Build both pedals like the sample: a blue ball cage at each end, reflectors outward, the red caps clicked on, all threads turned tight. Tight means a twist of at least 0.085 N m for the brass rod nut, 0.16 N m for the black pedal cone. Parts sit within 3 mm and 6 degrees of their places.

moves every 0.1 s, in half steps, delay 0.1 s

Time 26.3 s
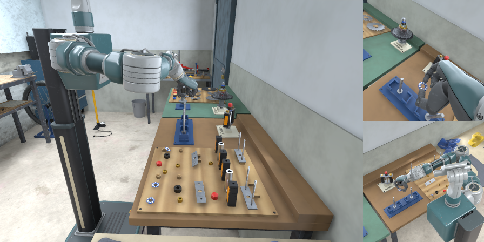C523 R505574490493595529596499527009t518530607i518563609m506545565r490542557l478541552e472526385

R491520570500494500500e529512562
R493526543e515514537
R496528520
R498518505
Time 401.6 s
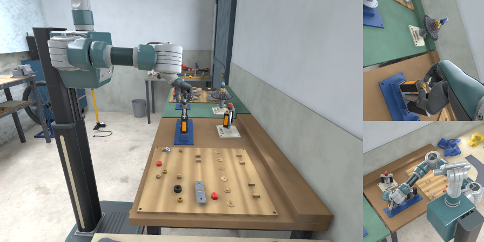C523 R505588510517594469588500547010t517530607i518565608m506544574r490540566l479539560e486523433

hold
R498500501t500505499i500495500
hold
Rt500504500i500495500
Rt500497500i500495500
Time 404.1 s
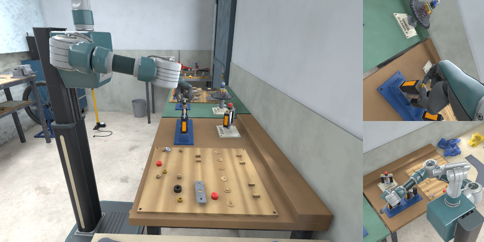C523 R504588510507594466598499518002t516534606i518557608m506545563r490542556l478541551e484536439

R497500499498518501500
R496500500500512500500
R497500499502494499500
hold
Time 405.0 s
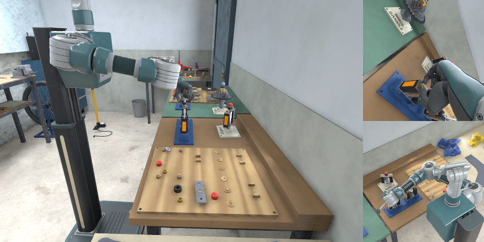C523 R504587510504594465600499509002t516534606i518558608m506545563r490542556l478541551e483538441

R496500500498524501500
R496500500500526500500
R496500500500528500500
R497500499500528500500e497498521
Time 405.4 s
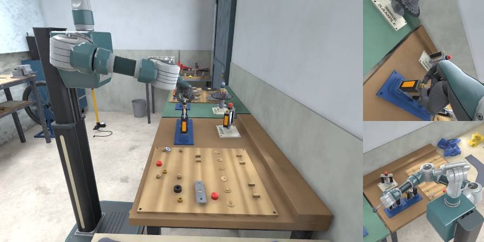C523 R504587510499593464600499493002t515534606i518558608m506545563r490542556l478541551e482539445

R497500499500526500500e500482520
R496500500499526498500e502470519
R496500500500526500500e502466523
R496500500500526500500e501466522
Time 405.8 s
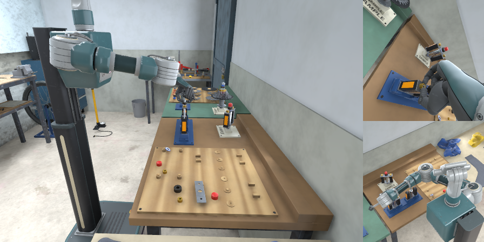C523 R504587510492593465596498474002t515534606i518557608m506545563r490542556l478541551e482536450

R496500502500526500500e498474521
R496500502500526500500e498476523
R496500502500526500500e497478521
R496500502500526500500t507518489i504483489r500501500e497478521
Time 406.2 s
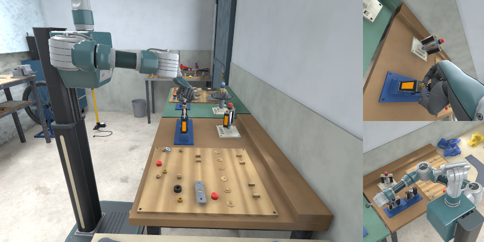C523 R503587509486593467590498456002t514535606i518557607m506545563r490542556l478541551e482530454

R497500503500526500500e495484518
R497500503502524499500e496486520
R497500503502520499500
R497500503500510500500
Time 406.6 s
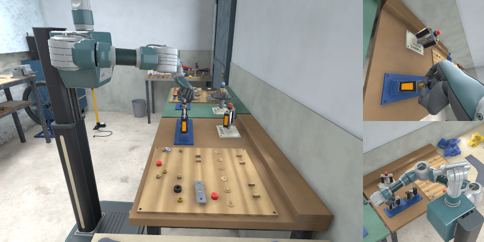C523 R503587509481594471581498441001t515535606i518557607m506545563r490543556l478541551e481526458

hold
hold
R498500501
hold
hold
hold
R498500501
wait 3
Rt507518490i504484491
R497500503t503509495i501492496
R497502503500498500500t500499500i500499500
R497502503i500501500
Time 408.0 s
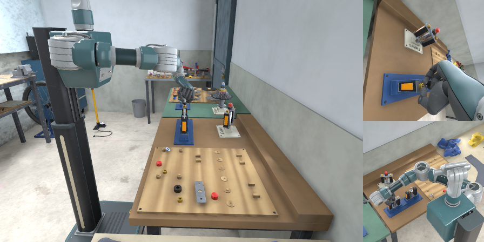C523 R503587509480594471579498439002t515535606i518557608m506545563r490543556l478541551e481526458

Rt500498500i500502499
Rt501497500i500502499
R498500501t501496501i500503500
R498500501500498500500t500498500
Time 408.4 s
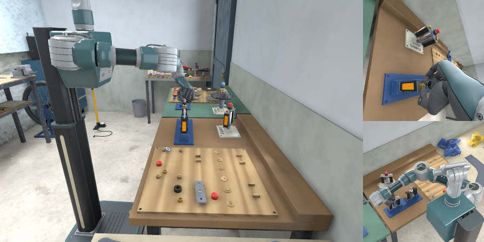C523 R503588510480594471580498440005t515532606i518559607m506545563r490543556l478541551e481526459

R498500501500484500500m500500501
R499500498500466500500t501501500i500501500m500499505r500500503l500499504e507506481
R499498498500442500500m500500506r500498506l500499503e510526456
R499498498500422500500t502501500m500500506r500499504l501498506e513532437
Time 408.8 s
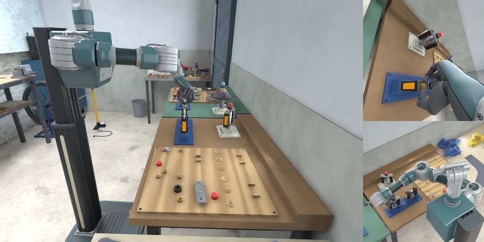C523 R503588510483594469586498450008t516530606i518562608m506544565r490543557l478541552e482526457

R497498499500410500500m500500506r500498505l501499504e511536424
R497500499500406500500m500499505l501499504e508538417
R497500499500406500500r500499503e503544406
R499498498500414500500r500500502
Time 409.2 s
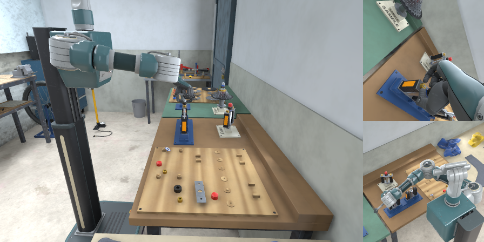C523 R504588510503593464600499508007t517531606i518562608m506544573r490541564l479539558e484534443

R497498499500446500500
R498500501502478499500r500500501
hold
hold
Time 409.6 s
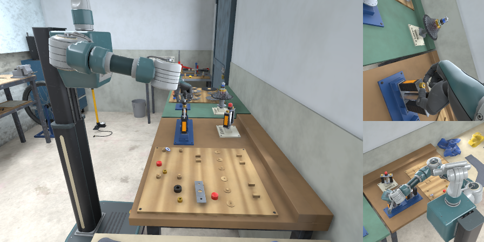C523 R505587510518593469588499548007t517531606i518562608m506543574r490540565l479539559e484536431

hold
R497500503
hold
hold
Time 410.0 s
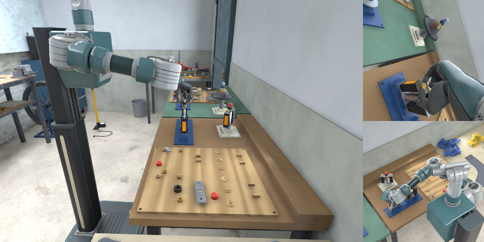C523 R504588510518593469588499548007t517531606i518562608m506543574r490540566l479539559e484536431

R498500501
hold
R498500501499500503500t500503500i500497500
Rt500505500i500495500
R498500501
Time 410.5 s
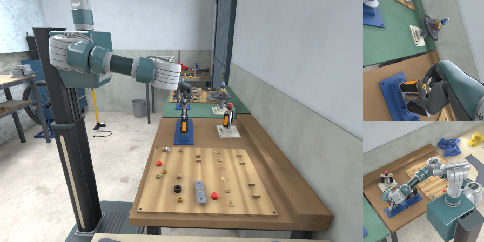C523 R504588510516593469588500547005t517533606i518561608m506543574r490540566l479539559e484536431

Rt500499500i500495500
Rt501505497i501494497m500500499r500500499
Rt502513492i503488492m500500497r500500497l500500498
Rt502519489i503484489l501500497
Ri502484489m500500497r500500497
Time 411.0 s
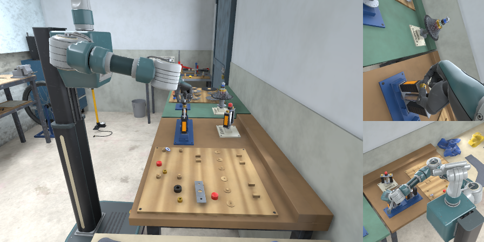C523 R505588510516593468588501547002t518534606i520558608m507543572r490540565l479539559e484536431

R498500501500510500500t501520488i501483488m500500497r500500497l501501497
R498500501500522500500i502482488m500500497
R500500500500530500500m500500497r500500497l500500498
R497500499500530500500t503516491i503486492m500500497l500500498
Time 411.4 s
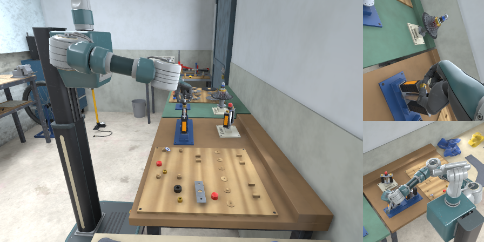C523 R504588510514594468591500541001t517534607i519558608m507543568r490540561l479540555e484537433

R497500499499530498500t503511494i502490495m500500497r500501497l500500498
R497500499499530498500m500500497l500501498
R497500499500530500500t503513492i502488493r500501498
R497502499500528500500t503515491i501486491m500501498r500501498l500501499
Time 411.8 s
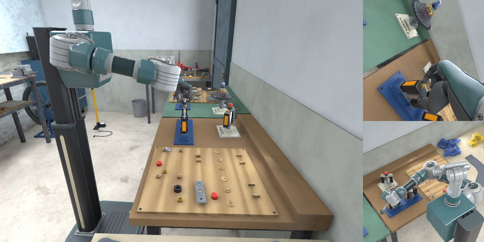C523 R504588510508593465598499521001t517534607i520558608m507543565r490541558l479540552e483539439

R497502499498528501500t504517490i502485490l500501499
R497500499500530500500t504519489i503483489m500501499r500501499l500501499
R498502501500530500500r499502499
R497500499500528500500t505519489
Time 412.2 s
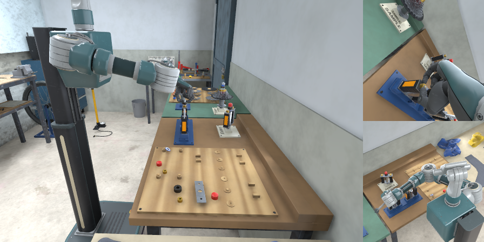C523 R504588510501594465600499500002t516534606i520558608m507545563r490542556l478541551e482541444

R497500499498522501500e498494519
R497500499498516501500e502482514
R497500499500512500500e504480509
R497500499500510500500
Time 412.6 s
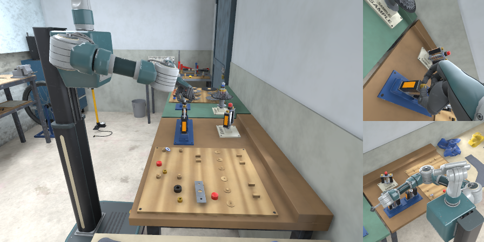C523 R504588510495593465599499484002t515534606i519558608m507545563r490543555l478542551e481540448

R497500499500510500500e502486508
R497500499500510500500e502484508
R497500499500510500500e502484508
R497500499500498500500e499506498
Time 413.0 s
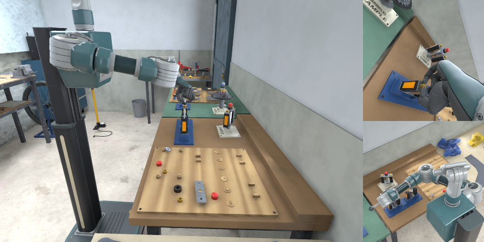C523 R504588510493594465597499478002t515534606i519558608m507545563r489543555l478542551e482537450

Re500506496
hold
hold
Rt506519488
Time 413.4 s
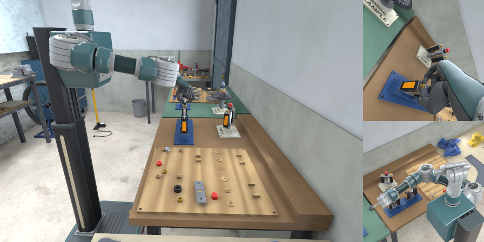C523 R504588510493594465598499479002t516535606i519558608m507545563r489543555l478542551e482537449

R497500499500502500500
R497500497500508500500e500496504
R497500497500516500500e502484508
R497500497500518500500e501478513
R497500497500518500500e501480511
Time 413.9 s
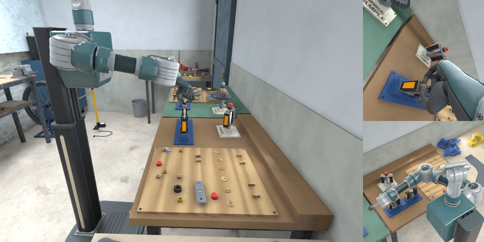C523 R504588510492594466597499474002t516534606i519558608m507545563r489543555l478542551e482536450

R497500497500514500500
R497500497500510500500e500494504
R495500498500508500500e500492504
R495500498500506500500e500492504
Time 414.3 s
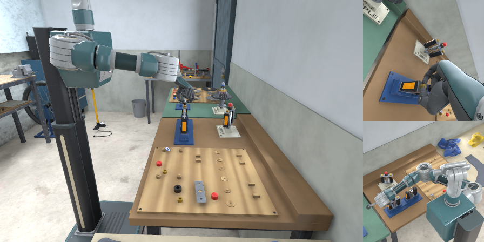C523 R504588510489594467594499465002t516534606i519558608m507545563r489543555l478542551e482533452

R497500497500506500500e500494504
R496500495500506500500e501494502
R496500495500508500500t506520488i503482488e500498504
R496500495500508500500e500496504
